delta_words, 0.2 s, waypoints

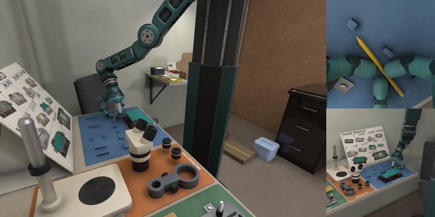R -226 361 746, 0 100 0, -62 0 78, 13, tips 0 -15 136, 12 7 136, -13 7 136. Base. Camera 1160, 1 38 92, 100 -2 0

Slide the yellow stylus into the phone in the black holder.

R up 3 open 5t500499501i501500501m497502501 B500500499
